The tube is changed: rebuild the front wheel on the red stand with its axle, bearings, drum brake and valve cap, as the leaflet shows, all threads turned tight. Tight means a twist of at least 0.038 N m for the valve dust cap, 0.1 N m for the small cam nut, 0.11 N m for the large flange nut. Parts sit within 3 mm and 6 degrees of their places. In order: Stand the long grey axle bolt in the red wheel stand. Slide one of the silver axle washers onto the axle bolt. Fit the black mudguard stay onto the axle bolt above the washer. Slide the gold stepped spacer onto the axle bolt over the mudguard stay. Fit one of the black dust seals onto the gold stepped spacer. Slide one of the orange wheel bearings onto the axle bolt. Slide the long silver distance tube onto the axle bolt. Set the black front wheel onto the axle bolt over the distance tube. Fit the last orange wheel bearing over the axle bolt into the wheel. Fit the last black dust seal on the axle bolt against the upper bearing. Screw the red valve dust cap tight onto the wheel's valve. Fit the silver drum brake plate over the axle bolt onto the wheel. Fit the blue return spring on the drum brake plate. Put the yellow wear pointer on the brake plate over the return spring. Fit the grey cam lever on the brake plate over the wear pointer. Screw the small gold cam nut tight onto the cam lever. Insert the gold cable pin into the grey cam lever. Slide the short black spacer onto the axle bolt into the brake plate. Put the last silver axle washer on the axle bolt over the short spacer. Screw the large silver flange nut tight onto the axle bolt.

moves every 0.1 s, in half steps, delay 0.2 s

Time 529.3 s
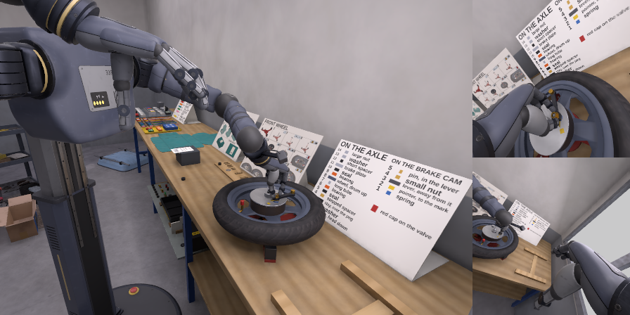C520 R474515346525597507593474527096t515489624i521603625m504605626r487605622l472603603e374502299 L535594432503600503422504437007t513469625i517441625m507454562r490457556l478458551e493534492

Li497493500m500503508r500502507l501502505
Lt501499500m499501506r500500504l501501503
Lm499501507r500500504
Ll500500502
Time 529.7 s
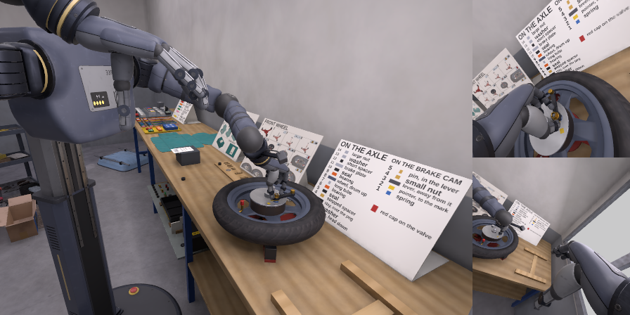C520 R474515346525597507593474527096t515489624i521603625m504605626r487605622l472603603e374502299 L535594432503600503422504437014t514473625i515432625m507457569r490459562l478461556e493534492

Li500501501m500500502r500500502
Li500502501m500499501r500500502l500500502
Li500503500
Li500503500m500500501r500501501l501500501
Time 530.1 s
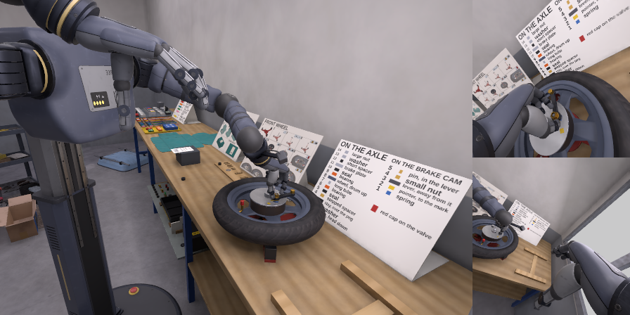C520 R474515346525597507593474527096t515489624i521603625m504605626r487605622l472603603e374502299 L535594432503600503422504437013t515472625i514431626m506457573r490459565l478461558e493534492

Li500503499m500500501l501500501
L498500500i500503499
L496486502i500503499
L496466506t501501500i500500499
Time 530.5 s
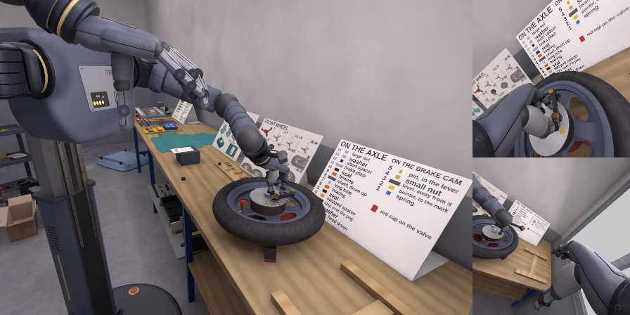C520 R474515346525597507593474527096t515489624i521603625m504605626r487605622l472603603e374502299 L535593432503600503422504437012t515472625i515434626m506457574r490460566l479461559e493534492

L484462532498508498500t500504500i500495500
L468476566496520496500
L458490598492530496500e476480640
L450498618488538496500e454470666
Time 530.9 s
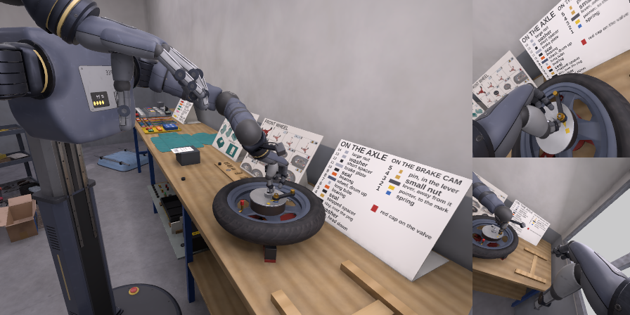C520 R474516345525597507593474527096t515489624i521603625m504605626r487605622l472603603e374502299 L533587436504600502420504441015t515474625i515432625m506456574r490460566l479461559e492532503

L446500624486542496500e428462674
L446500622486542496500
L446500620486542498500
L446502622486542500500
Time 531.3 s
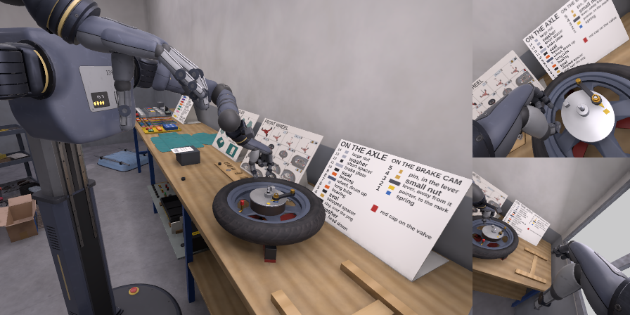C520 R474515346525597507593474528096t515489624i521603625m504605626r487605622l472603603e374502299 L522587461507599491406504466018t515476625i515430625m506456574r490460566l479461559e477524540

L448502622486542500500
L448502622486542500500
L440508618484542502500
L432518610484542504500
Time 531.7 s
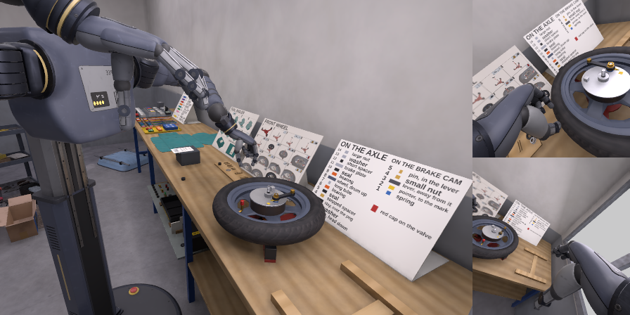C520 R474515346525597507593474527096t515489624i521603625m504605626r487605622l472603603e374502299 L510587487503598480400503497018t515476625i515430625m506456574r490460566l479461559e447506565

L426524600486540504500
L424530588488536504500
L418538574488534504500
L408548562488536506500
